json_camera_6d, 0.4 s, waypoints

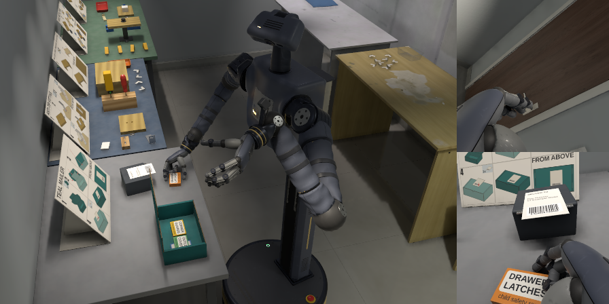R -245 118 2075, 7 99 -16, -100 6 -8, 44, tips 15 7 124, 15 88 126, 6 43 74, -10 40 66, -21 39 60. L -55 18 1185, -99 15 -5, -14 -74 65, 96, tips 15 12 123, 21 -106 124, 4 -106 125, -13 -107 122, -28 -104 102. Base. Camera 1327, -1 -81 -59
{"right": {"position": [-0.245, 0.118, 2.075], "rotation": [0.068, -0.161, -0.985, -0.995, 0.060, -0.078], "gripper": 0.044, "thumb": [0.015, 0.007, 0.124], "index": [0.015, 0.088, 0.126], "middle": [0.006, 0.043, 0.074], "ring": [-0.010, 0.040, 0.066], "little": [-0.021, 0.039, 0.060]}, "left": {"position": [-0.055, 0.018, 1.185], "rotation": [-0.063, -0.654, -0.754, -0.145, -0.742, 0.655], "gripper": 0.096, "thumb": [0.015, 0.012, 0.123], "index": [0.021, -0.106, 0.124], "middle": [0.004, -0.106, 0.125], "ring": [-0.013, -0.107, 0.122], "little": [-0.028, -0.104, 0.102]}, "base": [0.000, 0.000, 0.000]}

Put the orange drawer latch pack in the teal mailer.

{"right": {"position": [-0.244, 0.119, 2.077], "rotation": [0.064, -0.161, -0.985, -0.995, 0.063, -0.075], "gripper": 0.017, "thumb": [0.015, 0.018, 0.124], "index": [0.015, 0.077, 0.125], "middle": [0.006, 0.043, 0.073], "ring": [-0.010, 0.041, 0.065], "little": [-0.021, 0.039, 0.059]}, "left": {"position": [-0.056, 0.018, 1.185], "rotation": [-0.063, -0.654, -0.754, -0.145, -0.742, 0.655], "gripper": 0.096, "thumb": [0.015, 0.012, 0.123], "index": [0.021, -0.106, 0.124], "middle": [0.004, -0.106, 0.125], "ring": [-0.013, -0.107, 0.122], "little": [-0.028, -0.104, 0.102]}, "base": [0.000, 0.000, 0.000]}
